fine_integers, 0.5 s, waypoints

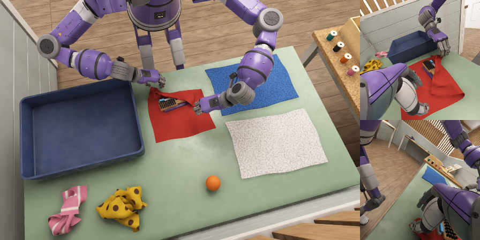R 301 -96 34, 0 13 -99, 0 99 13, 37, tips 18 20 125, 21 72 126, 4 71 126, -12 72 121. L 491 95 79, -26 0 -97, 1 100 0, 45, tips 15 -17 124, 21 -77 125, 4 -77 125, -13 -78 122. Base. Camera 899 -129 1040, -36 10 -93, 25 97 1
30102,-9610,3399,-14,-31324,-2013,3676,1774,1982,12477,2122,7183,12566,422,7134,12564,-1214,7181,12141,49103,9489,7868,-77,-28824,6,4533,1509,-1680,12404,2101,-7687,12529,396,-7739,12507,-1274,-7756,12164,0,0,0

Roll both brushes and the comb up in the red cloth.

31990,-9995,4590,-8516,-30192,-834,3504,1551,2162,12430,2120,7189,12564,419,7143,12562,-1212,7187,12138,49098,9493,7848,-75,-28824,4,4533,1516,-1709,12405,2096,-7672,12525,399,-7696,12503,-1270,-7737,12159,0,18,1
